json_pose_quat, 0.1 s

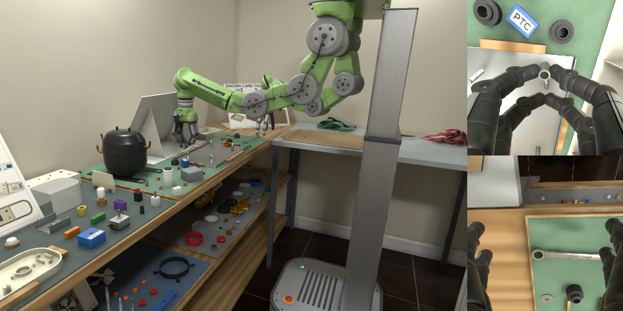R 442 -326 882, 0 0 -100, 0 100 0, 126, tips 18 -74 147, 18 74 147, -18 74 147, -18 -74 147. L 599 204 909, 0 1 -100, 100 7 0, 7, tips 18 11 147, 18 -13 147, -18 -6 146, -18 7 146. Base. Camera -93 1272 1248, 39 -87 -29, -91 -42 2
{"right": {"position": [0.442, -0.326, 0.882], "rotation": [0.001, 0.000, -1.000, 0.000], "gripper": 0.126, "thumb": [0.018, -0.074, 0.147], "index": [0.018, 0.074, 0.147], "middle": [-0.018, 0.074, 0.147], "ring": [-0.018, -0.074, 0.147]}, "left": {"position": [0.599, 0.204, 0.909], "rotation": [0.002, -0.682, -0.732, -0.003], "gripper": 0.007, "thumb": [0.018, 0.011, 0.147], "index": [0.018, -0.013, 0.147], "middle": [-0.018, -0.006, 0.146], "ring": [-0.018, 0.007, 0.146]}, "base": [0.000, 0.000, 0.000]}

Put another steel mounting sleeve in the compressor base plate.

{"right": {"position": [0.442, -0.327, 0.882]}, "left": {"position": [0.602, 0.172, 0.907], "rotation": [0.000, -0.703, -0.711, 0.000], "gripper": 0.000, "thumb": [0.018, 0.004, 0.145], "index": [0.018, -0.004, 0.144], "middle": [-0.018, 0.000, 0.143], "ring": [-0.018, 0.000, 0.143]}}
